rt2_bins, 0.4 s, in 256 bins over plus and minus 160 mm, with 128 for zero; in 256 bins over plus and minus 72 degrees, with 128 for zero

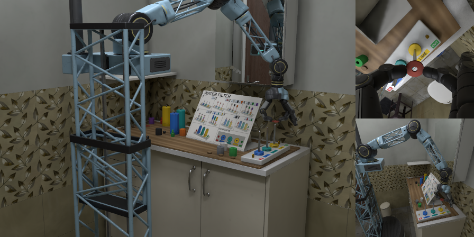R 692 -403 1034, -1 1 -100, 58 -81 -1, 29, tips 0 -27 158, 30 102 174, 0 25 160, -30 95 176. Base. Camera -1349 -1188 1493, 81 55 -20, 56 -83 0

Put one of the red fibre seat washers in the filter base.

0 128 128 115 128 128 128 230 128 128 128 128 128 128 128 128 128 128 128 128 128 128 128
